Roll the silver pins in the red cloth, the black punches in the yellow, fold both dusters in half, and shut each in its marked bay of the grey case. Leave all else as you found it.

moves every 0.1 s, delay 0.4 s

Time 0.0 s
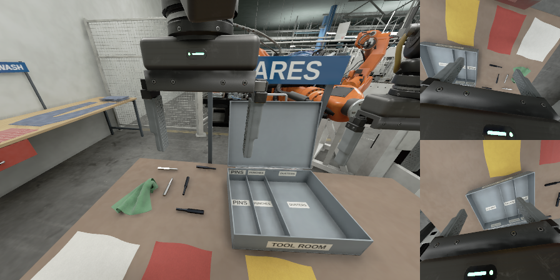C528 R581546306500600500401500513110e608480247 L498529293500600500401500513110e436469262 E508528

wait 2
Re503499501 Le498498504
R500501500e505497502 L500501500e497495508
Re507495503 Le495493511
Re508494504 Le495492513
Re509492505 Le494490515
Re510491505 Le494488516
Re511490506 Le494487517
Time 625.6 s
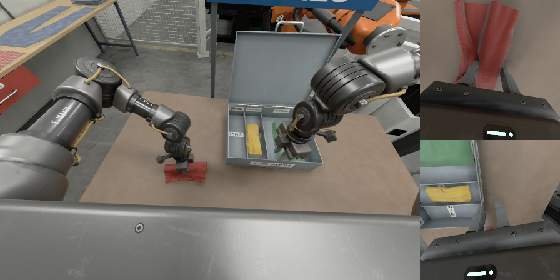C558 R563619305500600500510500401024e618525309 L472667313499600501495499600048e425563332 E502558

L500503499
hold
hold
L500502500500500500490
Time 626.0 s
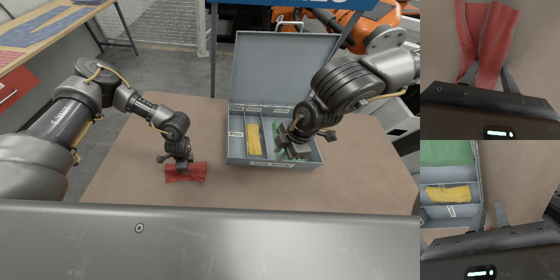C558 R563619305500600500510500401024e618525309 L472667313500600500495500600048e425563332 E502558

L500501500500500500490
L500501500500500500490
L500501500500500500490
L500501500500500500490
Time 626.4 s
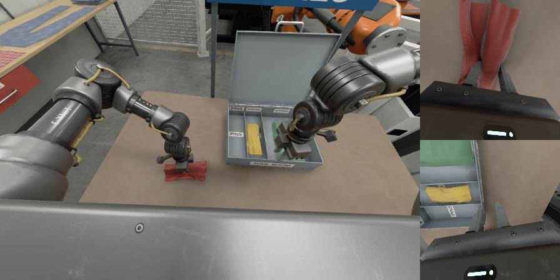C558 R563619305500600500510500401024e618525309 L472668312500600500495500600039e425564332 E502558

L500502500500500500490
hold
hold
hold
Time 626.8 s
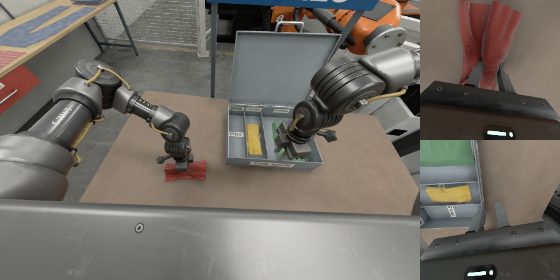C558 R563619305500600500510500401024e618525309 L472668313500600500495500600033e425564332 E502558

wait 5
L499501500
L499500500
L500499500
hold
hold
L500499499
hold
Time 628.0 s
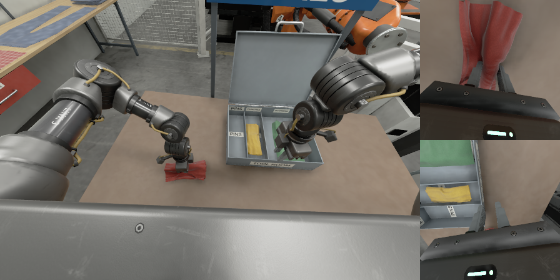C558 R563619305500600500510500401024e618525309 L472668313500600500495500600033e424564332 E502558

L500499500
hold
hold
hold
hold
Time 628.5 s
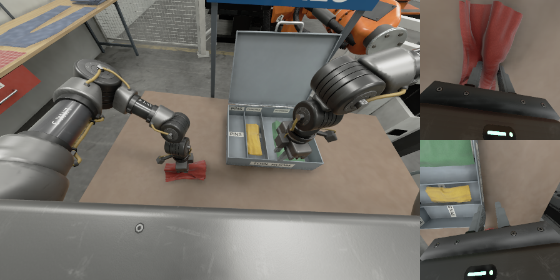C558 R563619305500600500510500401024e618525309 L472668312500600500495500600033e425564332 E502558

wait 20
L500498500
L500497499
L500496499
hold
L500497500
L500497500
L500497500
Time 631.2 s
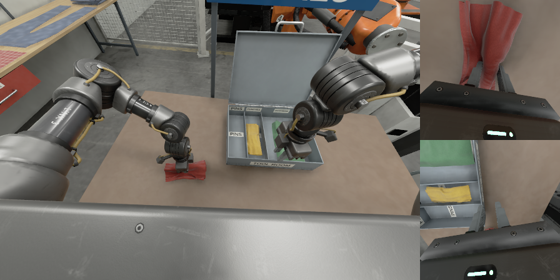C558 R563619305500600500510500401024e618525309 L472668312500600500495500600033e425564332 E502558

hold
hold
hold
hold
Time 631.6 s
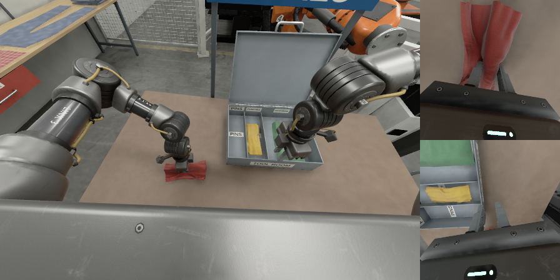C558 R563619305500600500510500401024e618525309 L472667312500600500495500600033e425563332 E502558

hold
hold
hold
hold
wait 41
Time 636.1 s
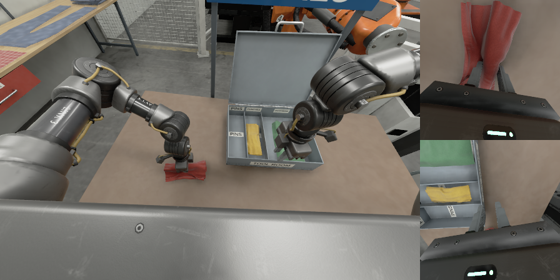C558 R563619305500600500510500401024e618525309 L472667312500600500495500600033e425563332 E502558

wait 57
L500496500
L500494500
L500493500
L500493500
L500491500
L500490500
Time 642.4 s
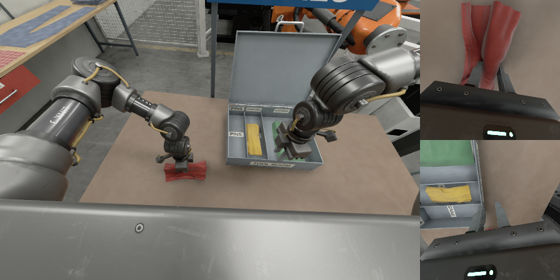C558 R563619305500600500510500401024e618525309 L472666312500600500495500600033e424562332 E502558

L500488500
L500487500
L500486500
L500485500e501485501
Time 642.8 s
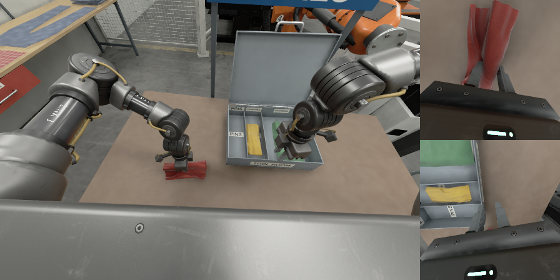C558 R563619305500600500510500401024e618525309 L472663312500600500495500600033e424560332 E502558

L501485501e502484501
L501485502500501500500
L502485505500503500500
L503485507500506500500
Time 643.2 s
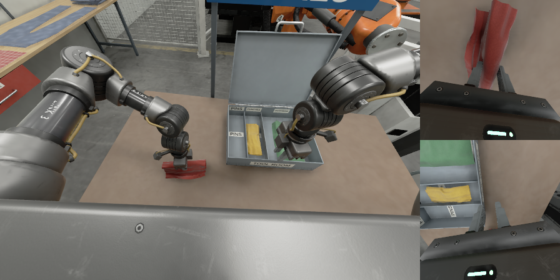C558 R563619305500600500510500401024e618525309 L472657313500600500495500600033e424555332 E502558

L505485510500509500500
L506485513500512500500
L507486514500513500500
L507486514500512500500
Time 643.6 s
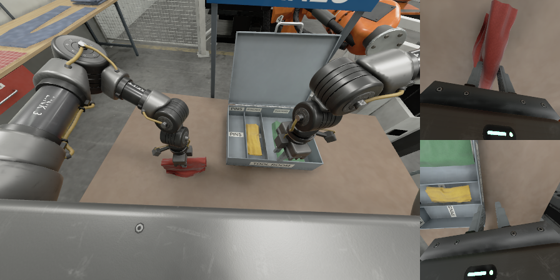C558 R563620305500600500510500401024e618525309 L472652315500600500500500600033e424550333 E502558

L507486514501512499500
L507485515501513499500
L506486514500512500500
L506486514500512500500
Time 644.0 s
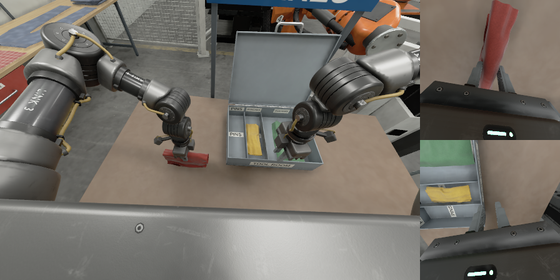C558 R563620305500600500510500401024e618525309 L475647320500600499517501599033e425545333 E502558

L507487514501512500500
L508486515501513500500
L508487515500513500500e509487498
L509489515500512500500e507489499
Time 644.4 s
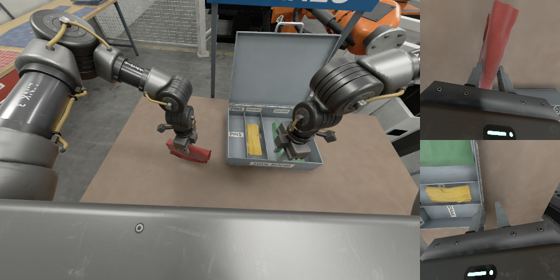C558 R563620305500600500510500401024e618525309 L478641326500600500535500594033e426540332 E502558

L509490515500512500500e509491499
L509492514500512500500e510491499
L509493514500513500500
L510493514501513499500
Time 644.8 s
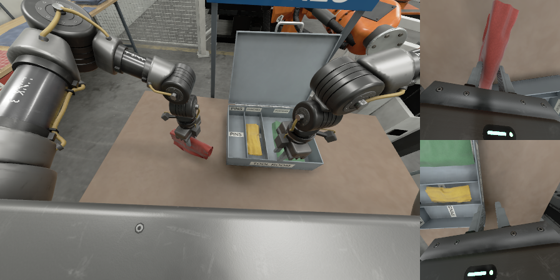C558 R563619305500600500510500401024e618525309 L481636333500600500552500586033e429535332 E502558

L511495514501512499500
L511496514500512500500
L511495514500512500500
L511495515500512500500
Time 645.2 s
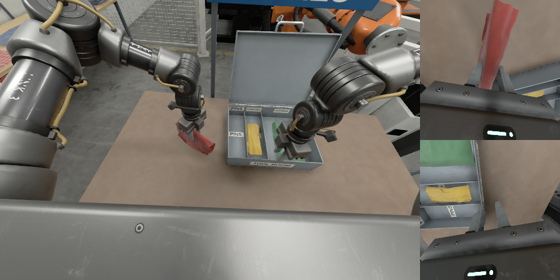C558 R563619305500600500510500401024e618525309 L485633339500600500567500574033e433532331 E502558

L511495515501513500500
L511495514501513500500
L511494514500512500500
L511495514500512500500
